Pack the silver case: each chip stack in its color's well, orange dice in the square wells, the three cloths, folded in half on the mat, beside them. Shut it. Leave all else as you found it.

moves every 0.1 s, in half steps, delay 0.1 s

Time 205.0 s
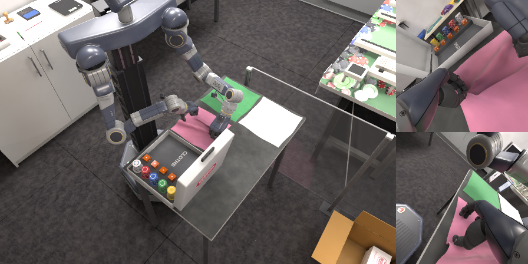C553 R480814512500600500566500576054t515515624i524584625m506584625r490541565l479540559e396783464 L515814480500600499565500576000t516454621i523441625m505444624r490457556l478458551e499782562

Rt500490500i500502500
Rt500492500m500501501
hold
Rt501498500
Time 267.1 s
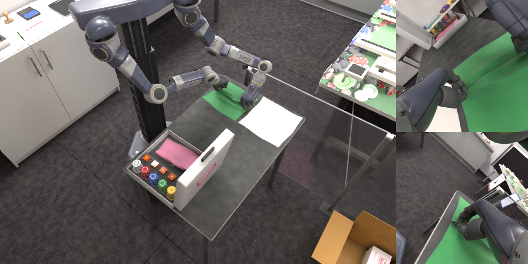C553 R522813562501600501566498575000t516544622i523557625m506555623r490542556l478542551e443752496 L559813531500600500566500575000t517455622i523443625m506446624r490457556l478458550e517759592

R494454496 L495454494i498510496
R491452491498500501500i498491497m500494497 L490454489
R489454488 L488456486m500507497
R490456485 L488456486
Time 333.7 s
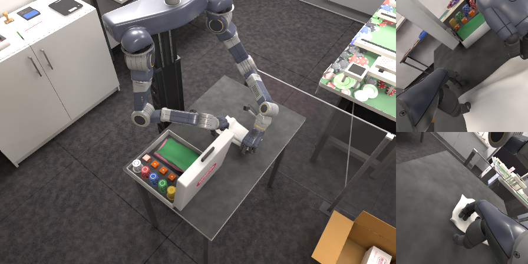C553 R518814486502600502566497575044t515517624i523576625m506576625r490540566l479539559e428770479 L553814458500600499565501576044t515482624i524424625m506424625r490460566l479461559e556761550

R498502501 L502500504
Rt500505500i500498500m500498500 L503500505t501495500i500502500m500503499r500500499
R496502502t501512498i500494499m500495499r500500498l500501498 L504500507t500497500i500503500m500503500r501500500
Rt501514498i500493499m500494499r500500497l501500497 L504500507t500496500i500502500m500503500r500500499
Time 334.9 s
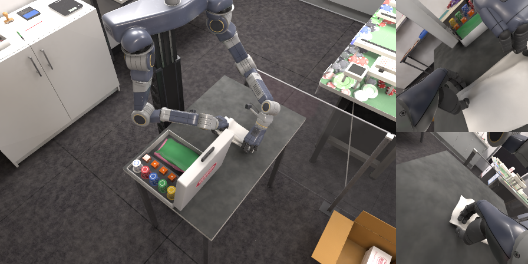C553 R517814486502600502566497575012t516537622i523564624m506563623r490540563l479539557e428770480 L556814460500600499566501576026t515472623i524431625m506432625r490460566l478461559e555761552

Rt499491503i501503502m500504502r500500504l500500503 L504500507t500499501r500500501
R496500502t499496502i501502501m500501502r500500503l500500503 L503500505t500500501i500503501m500503501r500500501l500500501
Rt500507498i500497499m500496499r500501500l500501501 L503500505i500503501
Rt502517494i499493498m499491497r500500497l501501497 L504500507t500499500i500504500m500504500
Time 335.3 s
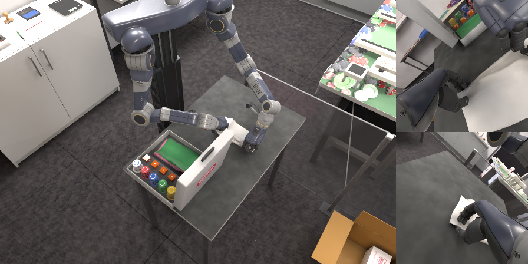C553 R517814487502600502566497575013t515535623i523563624m506563624r490540565l478539558e428770481 L557814461500600499565501576018t515468624i524434626m506436625r490460566l479461559e555761553

R499502503t502515494m499492497r500500497 Lt500498500m500502499
R500500504t501509497i499495499r500500497 L503500505t501490497i499507498m500506498r500500498l501500498
R503500505i500496499m500496499r500500497l500500498 L504500507t501483494i498510497m500509496r500500497
R504500507t501508497i500495499m500496499l500500498 L504500507t502483493i498510496m499509496r500500497l501500497
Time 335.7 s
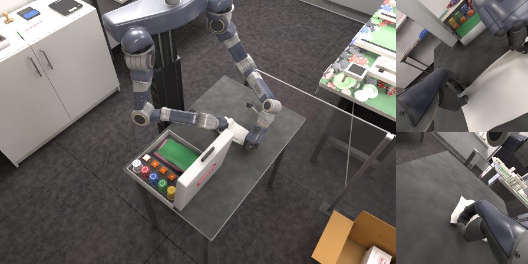C553 R518814487502600502566497575000t516545620i523559624m505557623r490540561l479540555e428770481 L557814462500600499566501576008t516462623i524438625m506441624r490460565l479461558e555762553

R501500506t501509497m500495499r500501497l500500498 Lt501487495i499509497r500500497
Ri499494498l500501498 L502502504r500500497l501500498
Rt501510496m500494498r500501498l500501498 Lr500500497l500500498
Rt501511496i499494498r500501498 Li499507498m500506498r500500497l500500498
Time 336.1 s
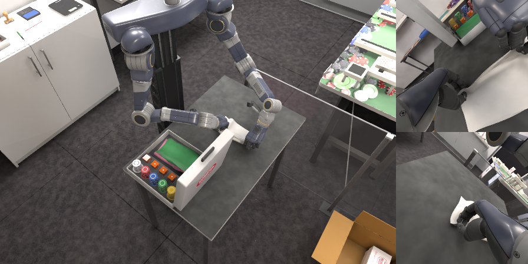C553 R518814488502600502566497575000t516545621i523558624m506557623r490541558l478541552e428770480 L558813463499600499565501576000t516456621i523441624m505443623r490460561l479461556e555762554

Rl500501499 Lt501490496l500500498
Rr499501499 Lr500499497l500499498
Ri499493498m500493497r499501499 Li499508498m500507497l500499498
Rt501511495
Lr499499499l500499499
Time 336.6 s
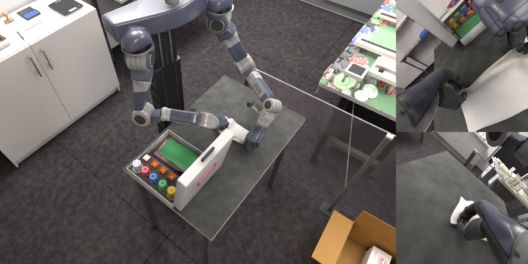C553 R518814488502600502566497575000t516545621i523559624m506557624r490542556l478542551e428770480 L558813463499600499565501576000t517456621i523441624m506444624r491459558l479460553e555762554

R499498503i499493498r500501500 L501500502t500489496l500499499
R499496503t501512495 L501498502m500507497r499499499
R499490503 L501494502i498508497r500499499l500499499
R499486503498500501500i499492497 L502490504502500499500t500488495m499508497r500498499
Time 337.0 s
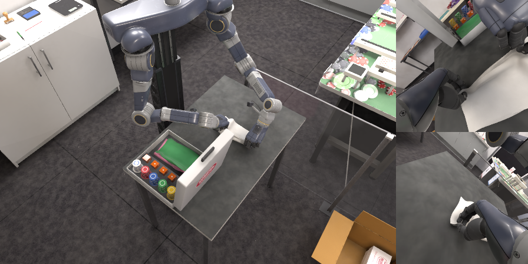C553 R518813488502600502566497575000t516545621i523558624m506556624r490543556l478542551e428770480 L558813463499600499566501576000t517456621i524442625m506444624r490458556l478459551e555762554

R499486503m499492497 L502486504
R499484503498500501500 L499486503i499509497
R496484502 L498486501t501488495
R497486504 L498486501
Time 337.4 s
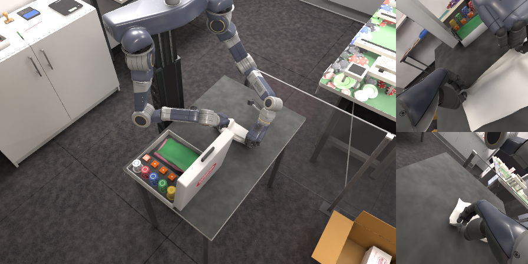C553 R518810488501600501566499575000t516545622i523558624m505556624r490543556l478542551e429770479 L558810464500600500566500576000t517456621i523442624m505445624r490457556l478458551e555761554

R499488503 L501488502
R498490501498500501500 L501490502m500508496
R496492502 L499492503
R497494504 L499492503e510494502
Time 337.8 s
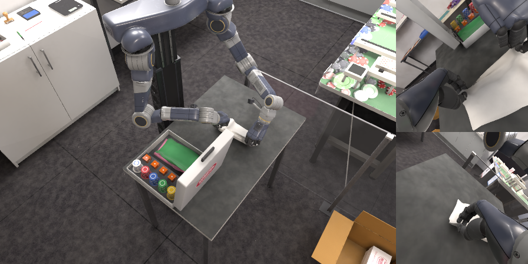C553 R518808488500600500566500575000t516545622i523558624m505556624r490543556l478542551e429769477 L558808464500600500566500576000t517456622i524442625m505445624r490457556l478458551e556761554

R499496503
hold
hold
R496492502500498500500 L499494503499498498500
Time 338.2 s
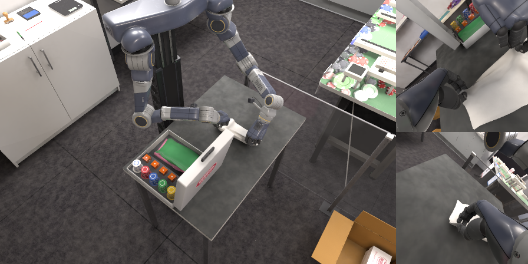C553 R518807489500600500566500575000t516545622i523558624m505556624r490543556l478542551e429769477 L559807464500600500565500576000t517456622i524442625m505445624r490457556l478458551e557761555

R496484502500496500500 L499486507499496498500
R496476502500494500500 L498476510499494498500
R496472502500494500500 L499472512499494498500
R496468502500494500500 L500470513499494498500
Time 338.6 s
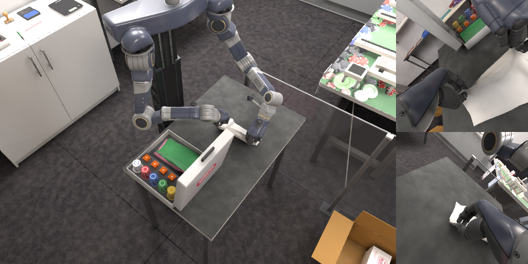C553 R518803489500600500563500578000t516545622i523558624m505556624r490543556l478542551e430769474 L559804466501600499563500578000t517456622i524443625m505445624r490457556l478458551e556761557

R496468502500492500500 L501470515499492498500
R496468502500492500500 L501470515500490496500
R497468504500492500500t501513495 L501470515500490496500
R497468504500490500500 L502472517498490496500
